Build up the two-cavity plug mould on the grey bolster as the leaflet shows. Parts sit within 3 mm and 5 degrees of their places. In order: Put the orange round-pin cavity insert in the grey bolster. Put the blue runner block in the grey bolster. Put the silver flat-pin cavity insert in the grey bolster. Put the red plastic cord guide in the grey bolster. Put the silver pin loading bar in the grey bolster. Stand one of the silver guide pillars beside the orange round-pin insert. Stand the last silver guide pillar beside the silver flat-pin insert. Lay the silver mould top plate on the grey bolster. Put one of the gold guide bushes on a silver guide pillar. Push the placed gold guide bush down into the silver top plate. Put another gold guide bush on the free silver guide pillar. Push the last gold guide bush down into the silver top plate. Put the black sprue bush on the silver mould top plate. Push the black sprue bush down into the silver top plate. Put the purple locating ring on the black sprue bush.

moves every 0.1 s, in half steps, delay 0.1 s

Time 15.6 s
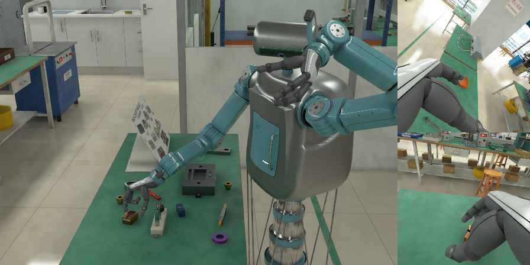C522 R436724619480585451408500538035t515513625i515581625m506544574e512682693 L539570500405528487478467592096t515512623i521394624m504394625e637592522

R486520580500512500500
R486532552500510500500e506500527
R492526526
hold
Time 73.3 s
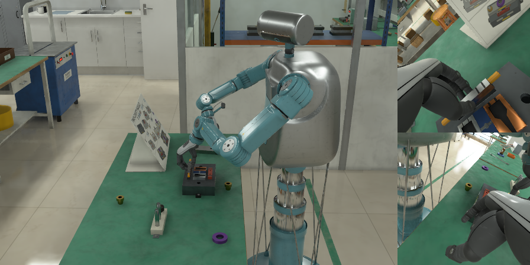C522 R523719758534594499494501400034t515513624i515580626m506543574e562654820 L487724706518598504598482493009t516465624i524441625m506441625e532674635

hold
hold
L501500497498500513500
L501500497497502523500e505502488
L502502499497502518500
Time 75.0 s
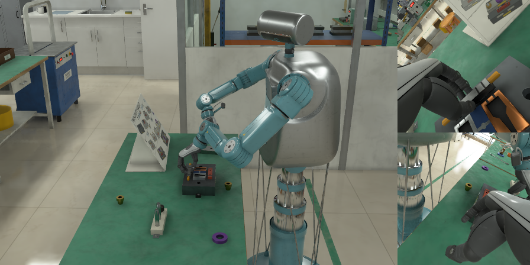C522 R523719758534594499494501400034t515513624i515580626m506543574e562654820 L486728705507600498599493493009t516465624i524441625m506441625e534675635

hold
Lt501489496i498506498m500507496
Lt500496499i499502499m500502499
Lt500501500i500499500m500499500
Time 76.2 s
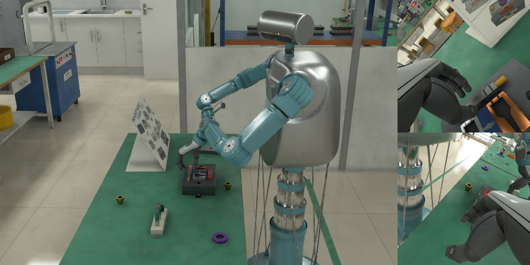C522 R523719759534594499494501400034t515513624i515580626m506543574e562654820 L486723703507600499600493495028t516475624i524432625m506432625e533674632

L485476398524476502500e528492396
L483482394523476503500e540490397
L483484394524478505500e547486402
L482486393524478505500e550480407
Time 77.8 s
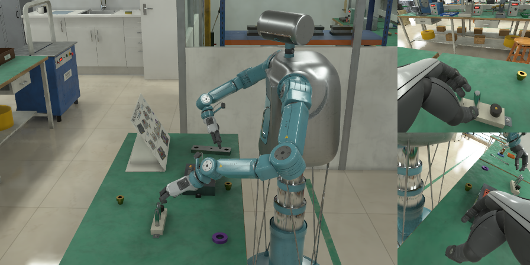C522 R523719758534594499494501400034t515513624i515580626m506543574e562654820 L469714618465577553582498557030t516476624i524431625m506431625e569656575

L475534452511484512500
L485526478507490508500
hold
L499500498
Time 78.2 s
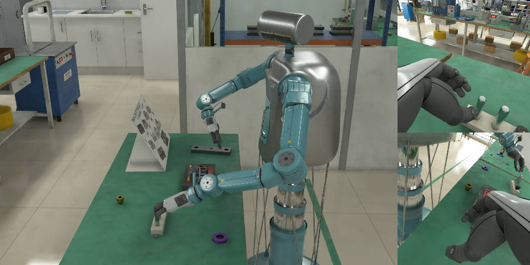C522 R523719758534594499494501400034t515513624i515580626m506543574e562654820 L464719606452568555575499566030t516476624i524431625m506431625e572662578

hold
hold
hold
L488514516
L476530527
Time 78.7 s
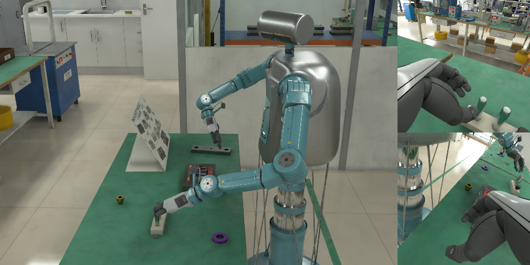C522 R523719758534594499494501400034t515513624i515580626m506543574e562654820 L464719606452568555575500567030t516476624i524431625m506431625e572662578

L472536532498500501500
L476530527
L487518517
hold
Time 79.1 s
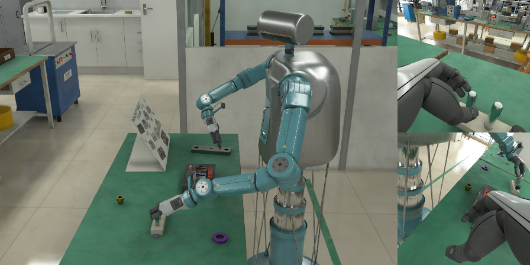C522 R523719758534594499494501400034t515513624i515580626m506543574e562654820 L459725612451569554575500566030t516476624i524431625m506431625e567669585

hold
hold
Lt500496500i500504500m500505500
hold
Lm500505500
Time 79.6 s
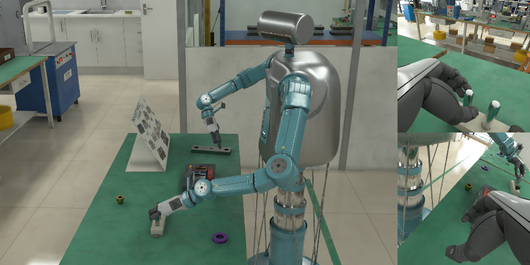C522 R523719758534594499494501400034t515513624i515580626m506543574e562654820 L459726612451569554575500567026t516474624i524433625m506434625e567670586

Lt499497501i500504501m500505500
Lm500505500
Lt500496500i500505500m500505500
Lt500494500i500507500m500504500
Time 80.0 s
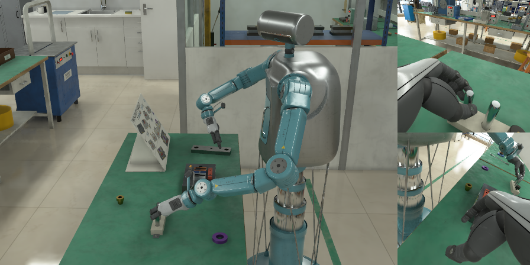C522 R523719758534594499494501400034t515513624i515580626m506543574e562654820 L459726612451569554575500567018t515471625i524437626m506439625e567670586

Lt500494500m500503500
Lt500496499i499502499m500503499
Lt501489496i499504498m500507497
Lt502482493i498507496m499510495
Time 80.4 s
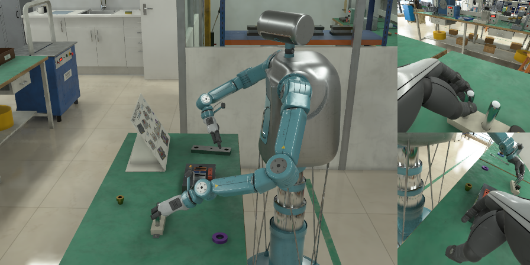C522 R523719758534594499494501400034t515513624i515580626m506543574e562654820 L459726612451569554575500567012t515468625i524442626m506441626e567670586

Lt502481493
L500494500i498508497m499510495
L500486500t501482493
L500476500
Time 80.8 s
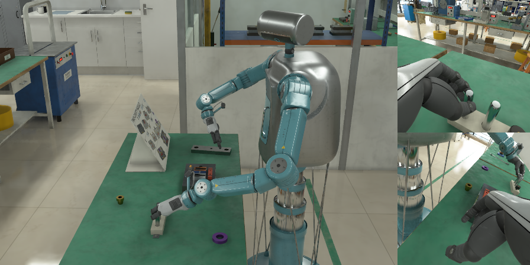C522 R523719758534594499494501400034t515513624i515580626m506543574e562654820 L459726612451569554575500567009t516466624i523442625m506442625e567670585

L500466500
L513456511500502500500
L533448530500504500500e523472471
L551452554500506500500
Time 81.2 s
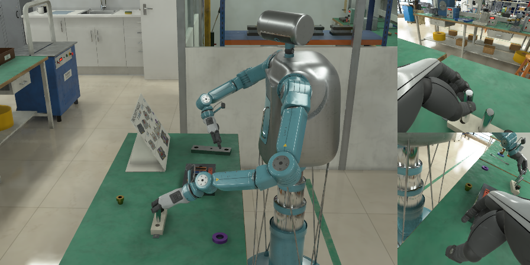C522 R523719758534594499494501400034t515513624i515580626m506543574e562654820 L461718614452569554575500566009t515466624i523442625m506442625e568667582

L559462575500508500500
L557474587502508499500
L550482596502506499500
L543488600500506500500e508534526
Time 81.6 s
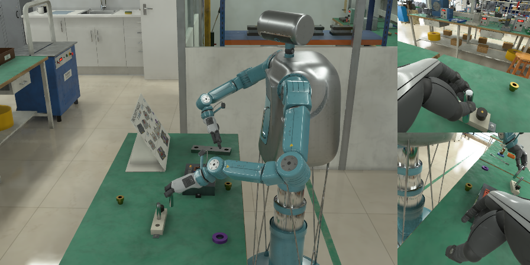C522 R523719758534594499494501400034t515513624i515580626m506543574e562654820 L472711629455569557578500562009t515466624i523442625m506442625e575665580

L541490603500508500500e502536531
L536490604500508500500e498540540
L534492605502508499500e495546549
L533494606503508501500e494548554
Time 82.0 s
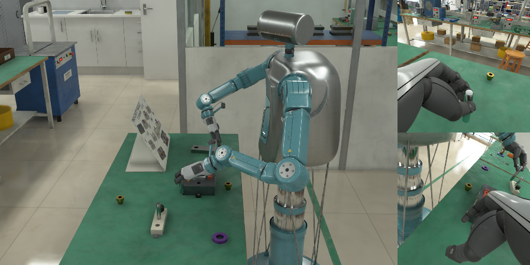C522 R523719758534594499494501400034t515513624i515580626m506543574e562654820 L480709648457569558581500559009t515466624i523442625m506442625e576673587

L532496604500508500500e493548561
L530494605500508500500e490546568
L528496606500508500500e491542572
L528498606500506500500e491538577
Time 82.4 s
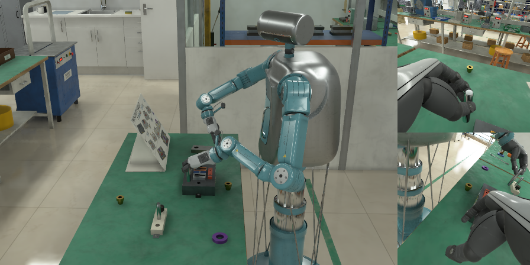C522 R523719758534594499494501400034t515513624i515580626m506543574e562654820 L488708673461569561584500554009t515466624i523442625m506442625e574684599

L528498606500506500500e490534579
L526500607502508499500t500482494i499507498m499510495e491530581
L526500607502508499500e492526583
L525502605500508500500e492520583
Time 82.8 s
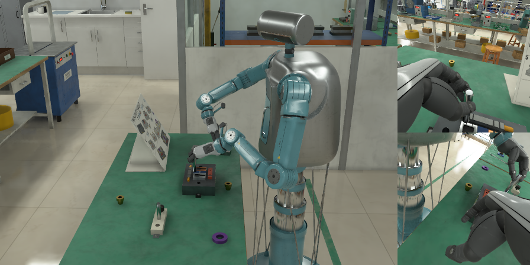C522 R523719758534594499494501400034t515513624i515580626m506543574e562654820 L493708696464569563587500550009t515466624i523442625m506442625e572691616

L524502606501506502500e495514584
L523508602501506502500e496508578
L522514591500506500500e498504570
L516518565502506499500e500502548
